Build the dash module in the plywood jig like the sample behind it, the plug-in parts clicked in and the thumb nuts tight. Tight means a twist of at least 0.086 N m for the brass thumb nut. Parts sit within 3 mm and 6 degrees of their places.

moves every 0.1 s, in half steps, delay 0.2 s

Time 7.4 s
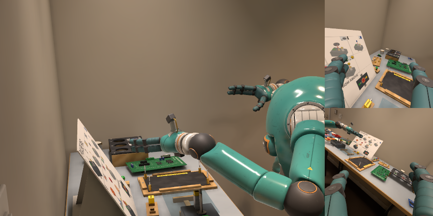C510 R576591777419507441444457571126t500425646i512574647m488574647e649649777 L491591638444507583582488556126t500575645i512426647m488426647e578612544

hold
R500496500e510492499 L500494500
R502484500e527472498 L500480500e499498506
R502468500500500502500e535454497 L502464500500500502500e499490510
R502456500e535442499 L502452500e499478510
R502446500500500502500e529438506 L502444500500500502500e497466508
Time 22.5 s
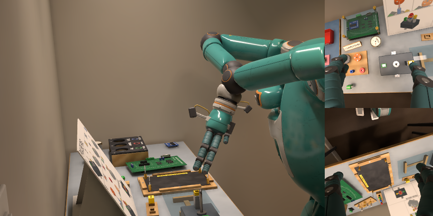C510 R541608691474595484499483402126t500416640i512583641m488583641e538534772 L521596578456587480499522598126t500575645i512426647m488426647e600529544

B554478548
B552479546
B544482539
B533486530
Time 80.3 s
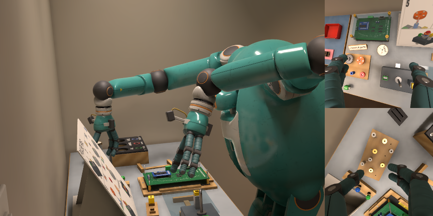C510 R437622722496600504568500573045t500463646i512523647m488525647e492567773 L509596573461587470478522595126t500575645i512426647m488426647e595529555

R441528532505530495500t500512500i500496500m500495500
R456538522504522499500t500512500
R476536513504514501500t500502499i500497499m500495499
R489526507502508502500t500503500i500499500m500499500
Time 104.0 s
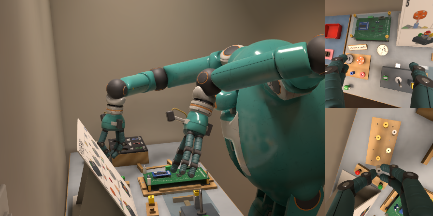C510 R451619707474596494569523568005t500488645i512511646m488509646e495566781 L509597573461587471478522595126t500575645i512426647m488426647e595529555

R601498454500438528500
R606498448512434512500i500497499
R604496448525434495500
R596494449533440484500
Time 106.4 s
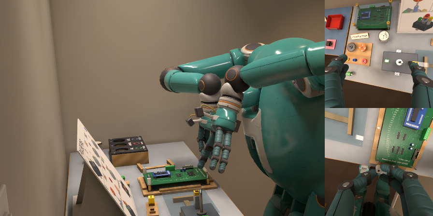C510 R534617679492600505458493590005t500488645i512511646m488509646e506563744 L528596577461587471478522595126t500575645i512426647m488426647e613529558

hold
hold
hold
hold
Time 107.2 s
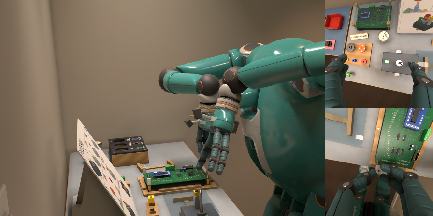C510 R532618679493600505458493590005t500488645i512511646m488509646e506563744 L526596577461587471478522595126t500575645i512426647m488426647e612529558

R498536498
R498528498500498502500
hold
R500500500
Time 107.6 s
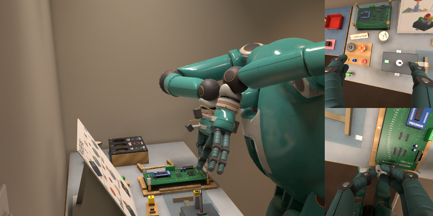C510 R532623679492600505457492590005t500488645i512511646m488509646e506566744 L526597577461587471478522595126t500575645i512426647m488426647e612529558

hold
hold
R498502502
R498506502
R498508502
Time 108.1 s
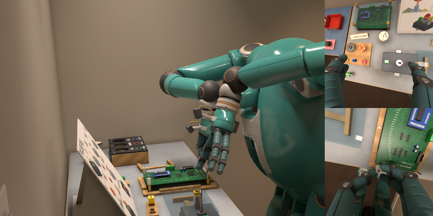C510 R532623679491600505457492590005t500488645i512511646m488509646e506566744 L526596577461587471478522595126t500575645i512426647m488426647e612529558

R498510500
R500510500
R500508500
R500506502
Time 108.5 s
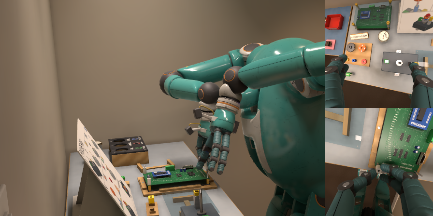C510 R531625679492600505457492590005t500488645i512511646m488509646e506567744 L526596577461587471478522595126t500575645i512426647m488426647e612529558

hold
R500502500
hold
hold
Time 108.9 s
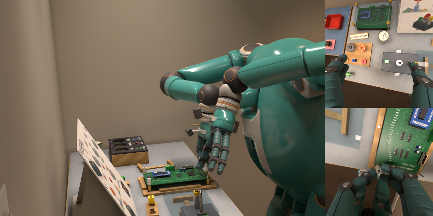C510 R531626679492600505457492590005t500488645i512511646m488509646e506567745 L526596577461587471478522595126t500575645i512426647m488426647e612529558

hold
R500502500
R500506500
R500510500
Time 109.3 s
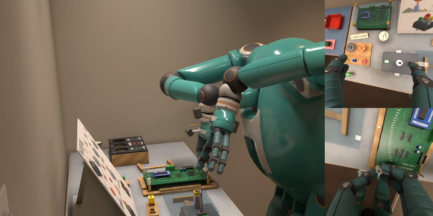C510 R531626679492600505457492590005t500488645i512511646m488509646e506567745 L526596577461587471478522595126t500575645i512426647m488426647e612529558

R500514500
R500516500
R500516500
R500516500
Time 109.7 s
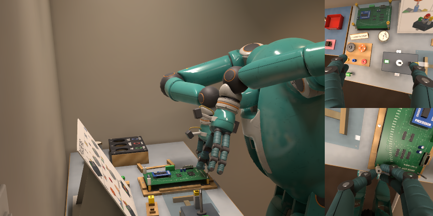C510 R531629679492600505457492590005t500488645i512511646m488509646e507569745 L526596577461587471478522595126t500575645i512426647m488426647e612529558

R498516500
R498512500
R500508500
hold
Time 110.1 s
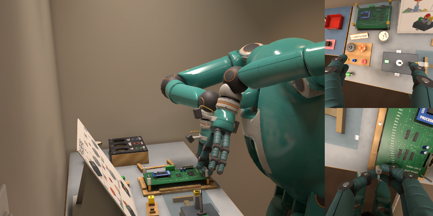C510 R531632679492600505457492590005t500488645i512511646m488509646e507570745 L526596577461587471478522595126t500575645i512426647m488426647e612529558

hold
hold
Rt500501500i500499500
Rt500501500i500499500
Rt500498500i500502500m500502500
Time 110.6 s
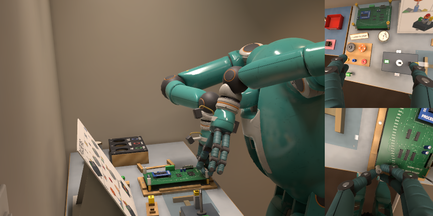C510 R531632679492600505457492590005t500488645i512511646m488509646e507571745 L526596577461587471478522595126t500575645i512426647m488426647e612529558

Rt500497500i500503500m500503500
Rt500496500i500504500m500505500
Ri500504500m500505500
Rt500498500m500505501
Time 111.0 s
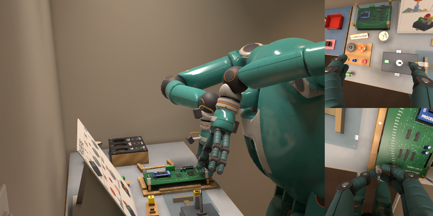C510 R531632679492600505457492590011t500485645i512514646m488512646e507571745 L526596577461587471478522595126t500575645i512426647m488426647e612529558

Rt500498500i500502500m500504501
R500496500
R500488500i500501500
R498476500m500501500
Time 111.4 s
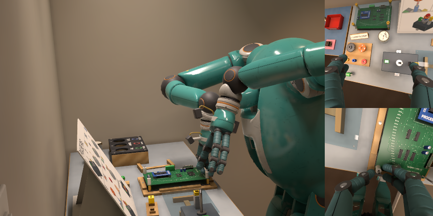C510 R531631679492600505457492590017t500482645i512516646m488516646e507571745 L526596577461587471478522595126t500575645i512426647m488426647e612529558

R498462502502502500500
R478460513498508502500
R443468532489516507500
R418482549478524511500
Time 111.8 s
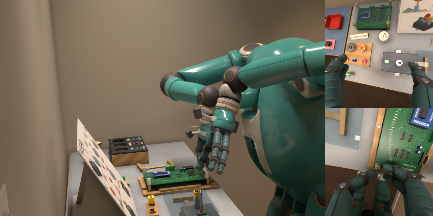C510 R528624681490599503461493592017t500482645i512517646m488517646e506566746 L526597576461587471478522595126t500575645i512426647m488426647e612529558

R415494555471528516500
R418502551467530522500
R421502547466532524500
R416502551470536524500
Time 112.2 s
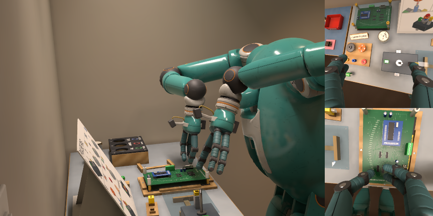C510 R512622690479597488478508597017t500482645i512517646m488517646e508565770 L526596577461587471478522595126t500575645i512426647m488426647e612529558

R409502556473540522500
R403502559476546515500
R399502558481550505500
R395502558486550500500
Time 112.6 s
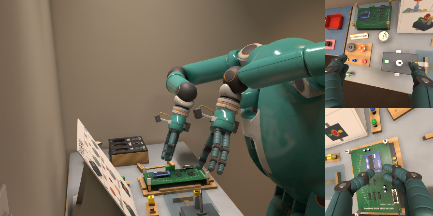C510 R492622702460589477504527596017t500482645i512517646m488517646e515568790 L526596577461587471478522595126t500575645i512426647m488426647e612529558

R395502558491550495500
R399500556496548487500
R404498549501544476500
R413498542506538469500
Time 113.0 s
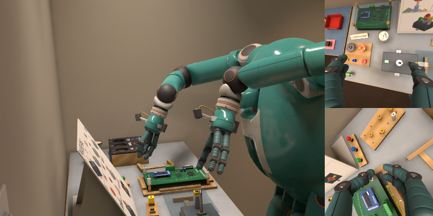C510 R470623715457589486540533586017t500482645i512517646m488517646e517567794 L526596577461587471478522595126t500575645i512426647m488426647e612529558

R424500538509532465500
R430500535509528465500
R432502535509524467500
R439508532508522471500
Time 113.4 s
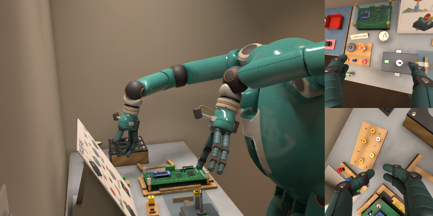C510 R452623725482598501568512572017t500482645i512517646m488517646e511564783 L526596577461587471478522595126t500575645i512426647m488426647e612529558

R447520529509520479500
R454530526508518483500
R463534521506514487500
R478532513503510492500
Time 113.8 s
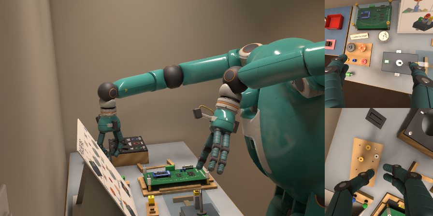C510 R442626730498600507577498563017t500482645i512517646m488517646e506564766 L526596577461587471478522595126t500575645i512426647m488426647e612529558

R491526507502508498500
R497514504
R500504502
hold
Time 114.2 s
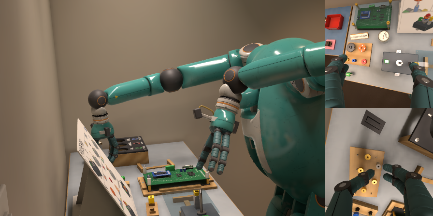C510 R440631732502600508581494559017t500482645i512517646m488517646e506565758 L526596577461587471478522595126t500575645i512426647m488426647e612529558

hold
R500506500
R500514500500498500500
R500522500
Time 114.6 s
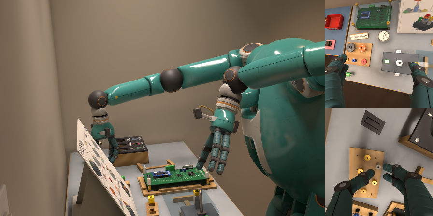C510 R439632732502600508581494559017t500482645i512517646m488517646e506565758 L526596577461587471478522595126t500575645i512426647m488426647e612529558

R500524500
R500518500
R500512500
hold
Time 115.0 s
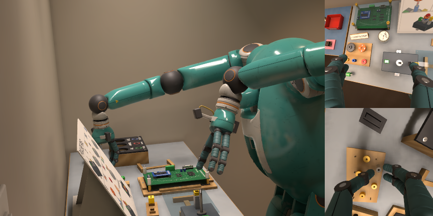C510 R440636732502600508580494559017t500482645i512517646m488517646e506568757 L526597577461587471478522595126t500575645i512426647m488426647e612529558

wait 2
Rt500503500i500496500m500496500
Rt500504500i500495500m500495500
Rt500504500
Rt500504500i500495500m500495500
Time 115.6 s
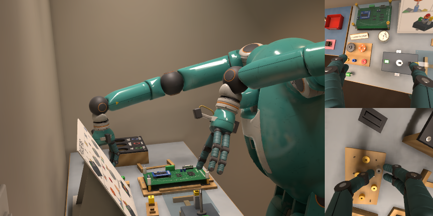C510 R439637732502600508580494559015t500483645i512515647m488515647e506568757 L526596577461587471478522595126t500575645i512426647m488426647e612529558

Rt500501500i500499500m500499500
Rt500503499i500498499m500498499
Ri500498499m500498499
R500496500t500503499i500497499
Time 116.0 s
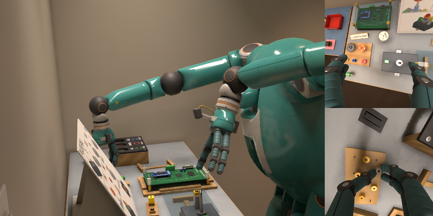C510 R439637732502600508580494559007t500487645i512511647m488511647e506568757 L526596577461587471478522595126t500575645i512426647m488426647e612529558

R500490500
R500482500
R500474500
R502460500500496500500
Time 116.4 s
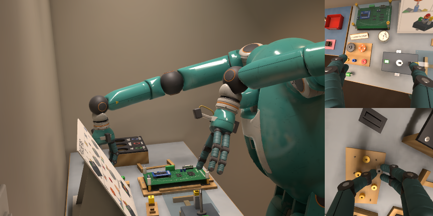C510 R439635732502600508580494559005t500488645i512511646m488509646e506567757 L526596577461587471478522595126t500575645i512426647m488426647e612529558

R506450499499492504500
R521452495497488510500
R538458491496484514500
R546464490494484515500
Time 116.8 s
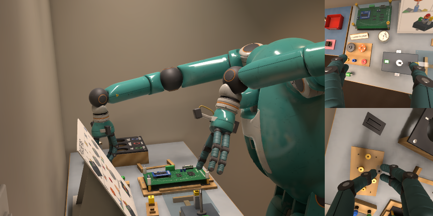C510 R441625731497600507577497564005t500488645i512511646m488509646e506563766 L526597576461587471478522595126t500575645i512426647m488426647e612529558

R554474488493480519500
R565488485494476525500
R575496482494472529500
R579498481494468531500
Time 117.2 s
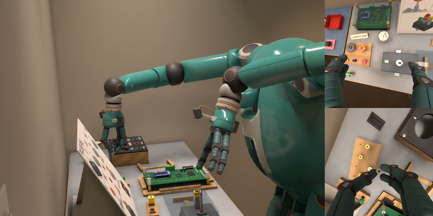C510 R451620729484599503568509573005t500488645i512511646m488509646e512562784 L526597577461587471478522595126t500575645i512426647m488426647e612529558

R588500480494464531500
R598502478497458532500
R607500473503454523500
R611498471509452509500
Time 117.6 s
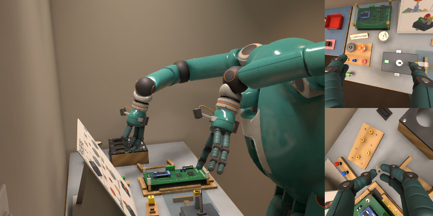C510 R468620725461592493545525586005t500488645i512511646m488509646e520562799 L526596577461587471478522595126t500575645i512426647m488426647e612529558

R605498472517454492500
R595500473523458479500
R583498473524462471500
R572498478525468467500e468484453
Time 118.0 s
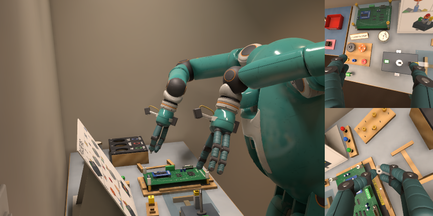C510 R493620718464593488509516598005t500488645i512511646m488509646e520562799 L526596577461587471478522595126t500575645i512426647m488426647e612529558

R574498478525470469500e467486447 Le500500500
R586498476522468471500
R595502473519468478500
R592504475514472488500
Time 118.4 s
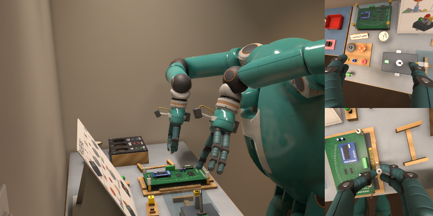C510 R508620714484599498490500599005t500488645i512511646m488509646e513560788 L526596577461587471478522595126t500575645i512426647m488426647e612529558

R574510480509480495500
R544514488504488499500
R519512495500494498500
R506506499
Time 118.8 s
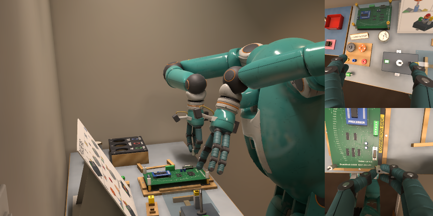C510 R526622709492600505471492595005t500488645i512511646m488509646e509563777 L526596576461587471478522595126t500575645i512426647m488426647e612529558

hold
R500500500
hold
R500502500
R498506500
R498510500
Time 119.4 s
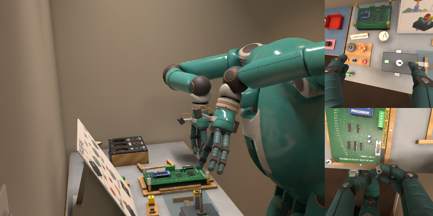C510 R527623709493600505470493595005t500488645i512511646m488509646e509564777 L526596577461587471478522595126t500575645i512426647m488426647e612529558

R500510500
R500510500
R500508500
R500506500
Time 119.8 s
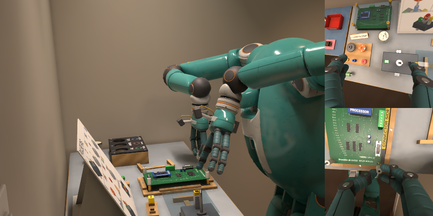C510 R527624709493600505470493595005t500488645i512511646m488509646e510565777 L526596577461587471478522595126t500575645i512426647m488426647e612529558

R500504500
R500504500
hold
hold
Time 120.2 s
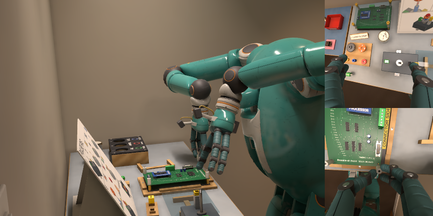C510 R526626709493600505470493595005t500488645i512511646m488509646e510566777 L526596577461587471478522595126t500575645i512426647m488426647e612529558

hold
R500502500
R500504500
R500510500
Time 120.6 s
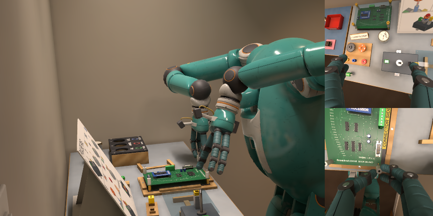C510 R527626709493600505470493595005t500488645i512511646m488509646e510566777 L526596577461587471478522595126t500575645i512426647m488426647e612529558

R500514500502500500500
R500516500
R500516500t500501500i500497499
R500516500
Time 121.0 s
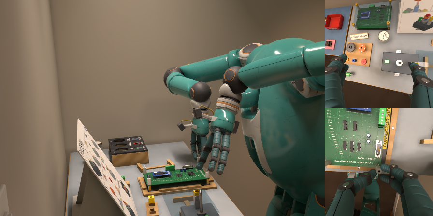C510 R527629709493600506470492595005t500488645i512511646m488509646e510567777 L526596576461587471478522595126t500575645i512426647m488426647e612529558

R498514500
R498512500
R500508500502500502500m500499500
Rt500502499
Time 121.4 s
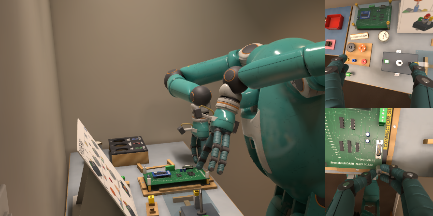C510 R526632709492600506470492595005t500488645i512511646m488509646e510569777 L526596577461587471478522595126t500575645i512426647m488426647e612529558

R500500500500500500500
hold
hold
Lt500502499i500498499m500498499
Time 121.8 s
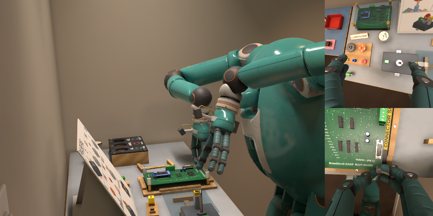C510 R526632709492599507470491595005t500488645i512511646m488508646e510569777 L526596577461587471478522595126t500575645i512426647m488426647e612529558

Lt500509495i500491496m500491496
Lt500518488i500481489m500481489
Lt500524483i500476485m500476485
Lt500520484i500479485m500479485
hold
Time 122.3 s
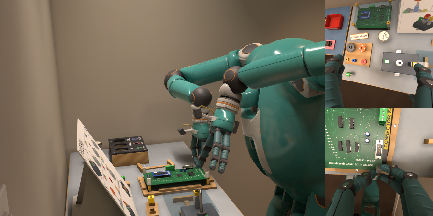C510 R526632709492599507470491595005t500488645i512511646m488508646e510569777 L526596577461587471478522595126t500590636i512411638m488411638e612529558

Lt500505495
Lt500501498
hold
hold
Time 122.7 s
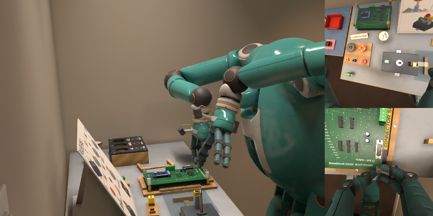C510 R526632709492599507470491595005t500488645i512511646m488508646e510569777 L526596577461587471478522595126t500601626i512398629m488398629e612529558

Le501520494
Le504538488
Le502548488
Le500554488
Rt500501500i500498500 L499504506502498500500t500494505i500507504m500507504e495552489
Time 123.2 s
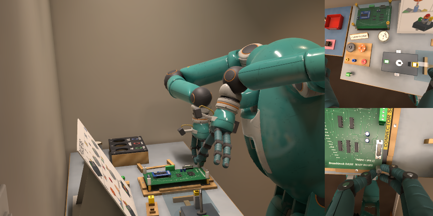C510 R527632709492599507470491595005t500488645i512511646m488508646e510570777 L526597576461587471478522595126t500601626i512398629m488398629e613535556

Ri500499500e502500500 L495510520504492501500t500488510i500513508m500513508e481536493
R500500500t500499500i500501500m500501500 L493522535510482499500t500489510i500513508m500513508e461552492
R498492500t500497500i500503500m500503500 L484530558522466501500t500490509i500511508m500511508e434592495
R498486500t500496500i500504500m500504500 L479540578530450500500t500496502i500504502m500504502e409604503
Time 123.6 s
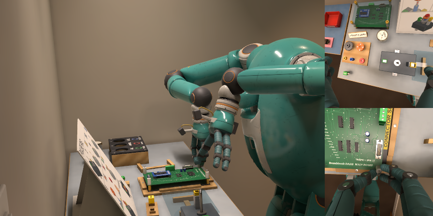C510 R527632709492599506470491595005t500487645i512511647m488508646e510570777 L525599580463588471472519594126t500593634i512409635m488409635e608546555

R498474500t500496500i500504500m500505500 L477542588535436499500t500498501i500502501m500502501
R499464504i500504500m500505501 L477548592537426497500t500493504i500506503m500506503e399574526
R489448521499500504500m500505501 L477546590537420495500t500480509i500516507m500516507e407542529
R474438541501502508500t500499500 L478544586535416493500t500466512i500527510m500527510e417522531
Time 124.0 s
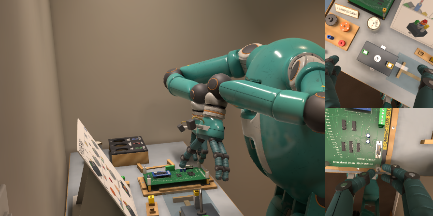C510 R526625709492599506470491595015t500483645i512516647m488514646e510567777 L521609601477596482428495569126t500586638i512415640m488415640e588566558

R453450558502504512500 L479548588532414488500t500503499i500498499m500498499e420522535
R434464569502504514500 L477550590528416488500t500509498i500495499m500495499e425532542
R427476576502504516500m500501500 L481560580522424487500t500521492i500484494m500484494
R426480580501504518500 L485566565518438488500
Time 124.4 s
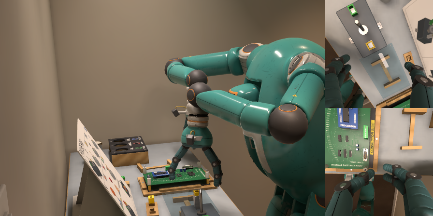C510 R517616720484598507473488596017t500482645i512517647m488516646e513556790 L517618617491599493402493520126t500576644i512424644m488424644e570572566

R428480583501504520500 L490554539511458492500t500505497
R433480587501506520500e562458577 L498538516505478497500
R438480592501506520500 L499520504502490498500
R444480595501506520500
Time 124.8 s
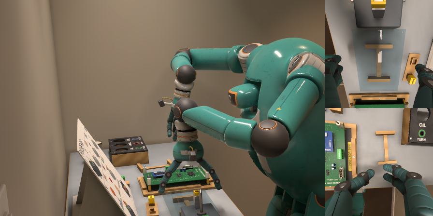C510 R499611741469595509479484596017t500482645i512517647m488517647e525548807 L515630627499600500401499486126t500586639i512416640m488416640e565582572

R451480600501506520500
R457478601499504520500 L500500500
R470478601499504518500
R480478598500504516500
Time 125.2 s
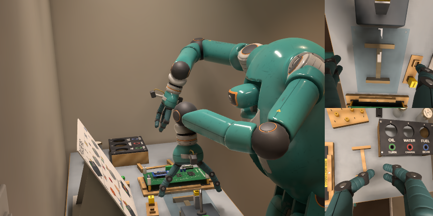C510 R489606763456589511486481597018t500482645i512517647m488517647e543539821 L515631627500600501401500485126t500586639i512416640m488416640e565582573

R483482574500502512500
R483488546501502508500
R487496520
hold
